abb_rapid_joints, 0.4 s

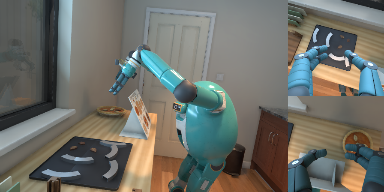R joints 101 83 -59 92 -90 89 -59, 561 -358 327, 46 -2 -89, 3 -100 4, 41, tips 0 -30 130, 12 29 131, -12 28 130. L joints 98 66 -44 96 -105 99 -41, 577 241 345, 54 2 -84, 1 -100 -1, 44, tips 0 31 146, 12 -30 146, -12 -30 146. Torso joints 465. Base. Camera 574 1225 496, -15 -97 -17, -99 13 10
T_ROB_R: MoveAbsJ [101.2,83.5,-58.6,92.2,-90.2,89.4,-58.7], vmax, fine, tool0;
T_ROB_R: g_MoveTo 41.1;
T_ROB_R: Set_thumb [0.0,-29.6,129.7];
T_ROB_R: Set_index [11.5,28.9,131.0];
T_ROB_R: Set_middle [-11.5,28.2,130.3];
T_ROB_L: MoveAbsJ [97.6,66.0,-44.1,96.2,-104.6,99.5,-41.3], vmax, fine, tool0;
T_ROB_L: g_MoveTo 43.7;
T_ROB_L: Set_thumb [0.0,31.1,145.6];
T_ROB_L: Set_index [11.5,-29.7,146.5];
T_ROB_L: Set_middle [-11.5,-29.7,146.5];
Set_torso [465.1];
Set_base [0.0,0.0,0.0];

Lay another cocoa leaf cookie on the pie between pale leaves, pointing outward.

T_ROB_R: MoveAbsJ [106.0,73.7,-60.3,97.2,-96.3,89.6,-42.5], vmax, fine, tool0;
T_ROB_R: g_MoveTo 41.4;
T_ROB_R: Set_thumb [0.0,-29.5,129.7];
T_ROB_R: Set_index [11.5,29.0,130.9];
T_ROB_R: Set_middle [-11.5,28.3,130.2];
T_ROB_L: MoveAbsJ [97.6,66.0,-44.0,96.2,-104.6,99.4,-41.4], vmax, fine, tool0;
T_ROB_L: g_MoveTo 44.0;
T_ROB_L: Set_thumb [0.0,31.4,145.7];
T_ROB_L: Set_index [11.5,-30.0,146.5];
T_ROB_L: Set_middle [-11.5,-30.0,146.5];
Set_base [0.0,0.2,0.0];
